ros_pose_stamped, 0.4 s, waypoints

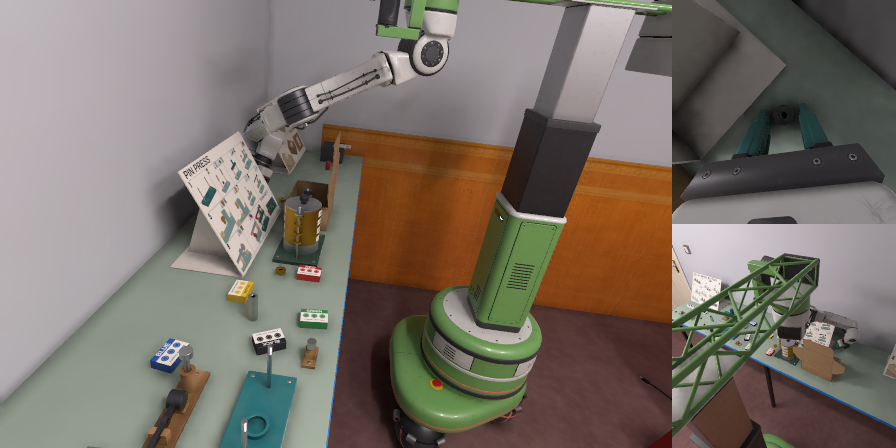R 845 -93 19, 29 37 -88, 79 -62 0, 41. Base. Camera 468 1191 586, 3 -90 -44, -99 -9 10
pose: {position: {x: 0.8450, y: -0.0933, z: 0.0189}, orientation: {x: -0.873, y: -0.423, z: -0.217, w: 0.107}}
gripper: {position: 0.0411}
base: {forward: 0.0000, left: 0.0000, turn_left: 0.000}

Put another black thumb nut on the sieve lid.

pose: {position: {x: 0.8447, y: -0.0936, z: 0.0185}, orientation: {x: -0.873, y: -0.424, z: -0.217, w: 0.107}}
gripper: {position: 0.0011}
